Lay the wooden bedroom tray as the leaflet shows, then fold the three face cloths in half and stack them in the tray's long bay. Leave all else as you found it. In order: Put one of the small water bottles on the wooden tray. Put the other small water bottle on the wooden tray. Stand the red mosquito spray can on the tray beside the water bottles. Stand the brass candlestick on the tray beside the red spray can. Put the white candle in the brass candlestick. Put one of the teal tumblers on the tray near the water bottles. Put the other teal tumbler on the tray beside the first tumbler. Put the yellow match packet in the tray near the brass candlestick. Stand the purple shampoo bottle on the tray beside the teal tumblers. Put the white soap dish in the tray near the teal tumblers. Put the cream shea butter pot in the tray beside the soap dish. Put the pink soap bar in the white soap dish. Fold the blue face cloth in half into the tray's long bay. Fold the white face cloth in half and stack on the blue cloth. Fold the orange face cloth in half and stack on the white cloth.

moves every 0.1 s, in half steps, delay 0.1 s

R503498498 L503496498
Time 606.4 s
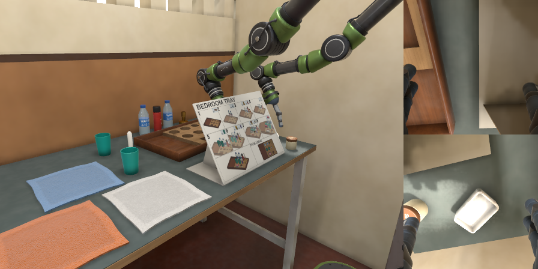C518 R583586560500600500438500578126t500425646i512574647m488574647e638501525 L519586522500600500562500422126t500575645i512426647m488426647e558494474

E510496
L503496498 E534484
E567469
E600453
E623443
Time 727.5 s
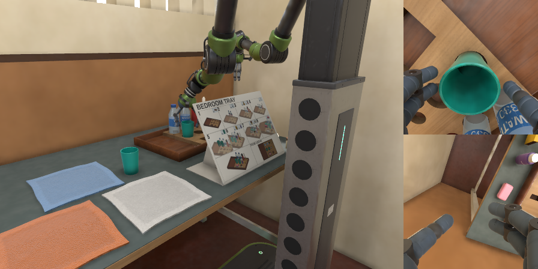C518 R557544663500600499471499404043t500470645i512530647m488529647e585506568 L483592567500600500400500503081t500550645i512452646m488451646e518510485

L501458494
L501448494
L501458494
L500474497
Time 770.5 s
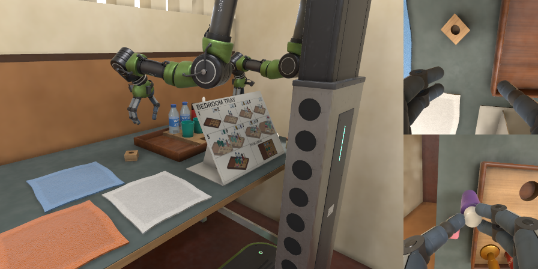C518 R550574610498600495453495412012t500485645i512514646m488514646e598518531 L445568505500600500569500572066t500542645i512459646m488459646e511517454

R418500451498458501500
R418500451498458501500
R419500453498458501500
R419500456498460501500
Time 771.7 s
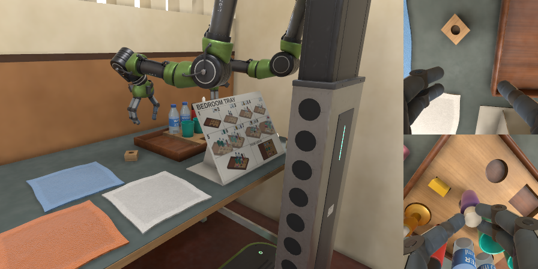C518 R515577597502600493516493402012t500485645i512514646m488514646e587517536 L445568505500600500569500572066t500542645i512459646m488459646e511517454

R474536503500488503500
R488528502
R496516501501498502500
hold
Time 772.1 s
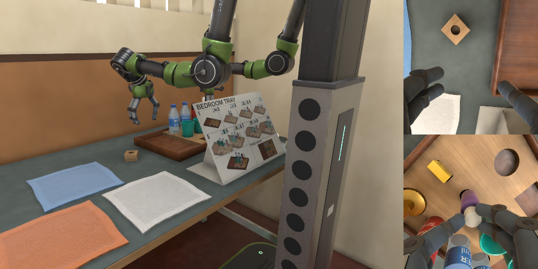C518 R510582598502600493523493403012t500485645i512514646m488514646e585516537 L445568505500600500569500572066t500542645i512459646m488459646e511517454

hold
hold
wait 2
R501498502i500490496
R500498503
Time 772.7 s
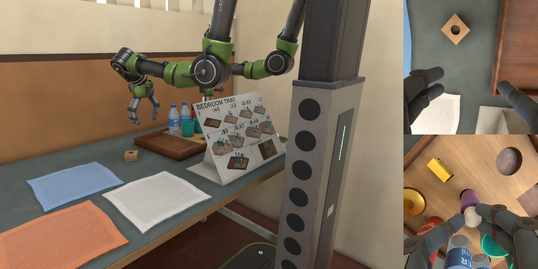C518 R510582598502600493523493403012t500485645i512514646m488514646e585516537 L445568505500600500569500572066t500542645i512459646m488459646e511517454

hold
R500500500
R502504499
R502508499
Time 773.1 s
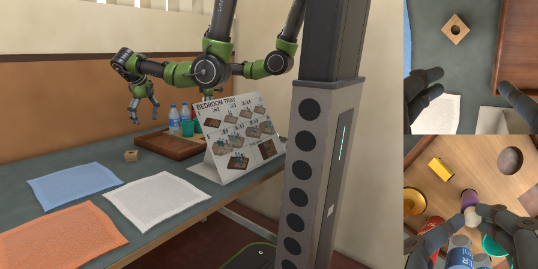C518 R510583599502600493523493403012t500485645i512514646m488514646e585516537 L445568505500600500569500572066t500542645i512459646m488459646e511517454

R502510499
R502510499
R502510499
R503510500
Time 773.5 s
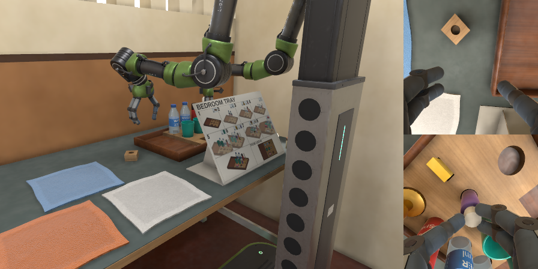C518 R510584599502600493523493403012t500485645i512514646m488514646e584516538 L445568505500600500569500572066t500542645i512459646m488459646e511517454

R503510500
R503510500
R502510499
R502512499
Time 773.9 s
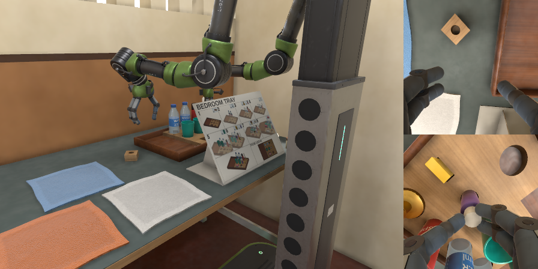C518 R510586599502600493523493403012t500485645i512514646m488514646e584516538 L445568505500600500569500572066t500542645i512459646m488459646e511517454

R502510499
R502510499
R502510499
R502498499
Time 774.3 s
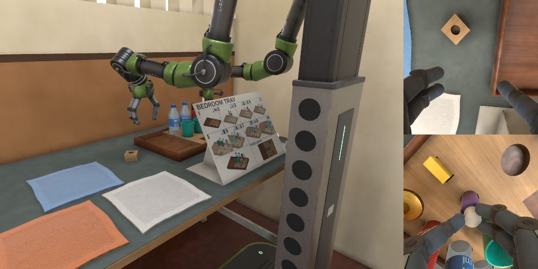C518 R510588599502600493523493403012t500485645i512514646m488514646e584516538 L445568505500600500569500572066t500542645i512459646m488459646e511517454

hold
hold
hold
hold
